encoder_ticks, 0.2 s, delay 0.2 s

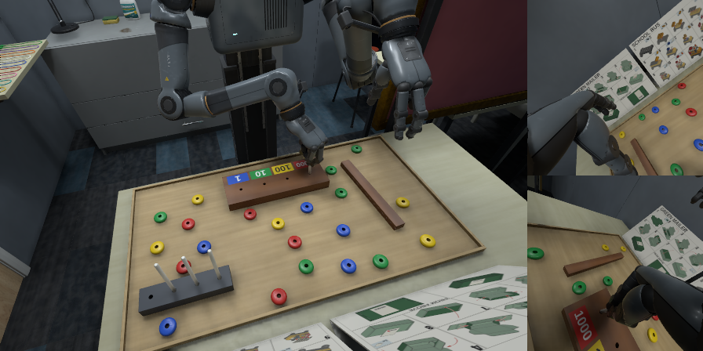R joints 19 19 -54 117 8 -81 36, 452 48 97, -5 -2 -100, 86 50 -5, 0, tips 16 39 124, 23 46 124, 6 54 125, -13 42 59. L joints 38 14 -15 113 11 -109 30, 590 139 308, 0 0 -100, -100 0 0, 96, tips 17 13 122, 29 -106 123, 6 -107 125, -13 -40 67. Torso joints 703. Base. Camera 979 -208 631, -68 15 -72, 26 96 -4
2268,2265,1436,3375,2143,1123,2454,0,16,39,124,23,46,124,6,54,125,-13,42,59,2475,2210,1872,3336,2170,803,2388,96,17,13,122,29,-106,123,6,-107,125,-13,-40,67,703,0,0,2048

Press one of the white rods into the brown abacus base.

2272,2259,1425,3347,2138,1127,2454,0,17,45,122,24,46,123,6,51,123,-13,41,60,2475,2210,1872,3336,2170,803,2388,96,17,13,122,29,-106,123,6,-107,125,-13,-40,66,703,0,0,2048
